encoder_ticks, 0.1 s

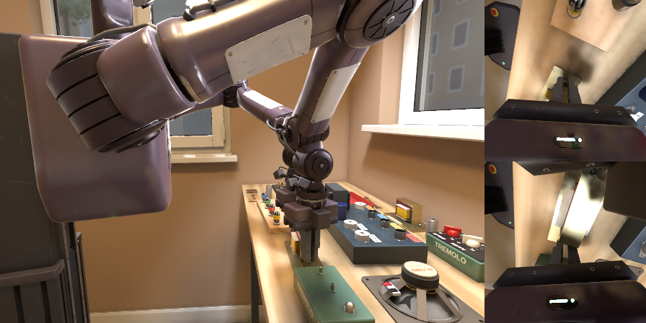R joints 115 19 -128 110 -55 13 82, 428 -79 39, 0 0 -100, 100 9 0, 9. L joints 106 15 -118 96 -65 13 86, 463 38 39, -1 0 -100, 100 9 -1, 9. Torso joints 685. Base. Camera 120 -562 338, 30 94 -15, 95 -31 -2
3359,2265,591,3297,1421,2196,2979,9,3251,2213,710,3144,1308,2191,3026,9,685,0,0,2048

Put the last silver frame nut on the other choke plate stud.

3344,2269,598,3293,1413,2184,2974,4,3246,2213,707,3145,1313,2185,3026,4,685,0,0,2048
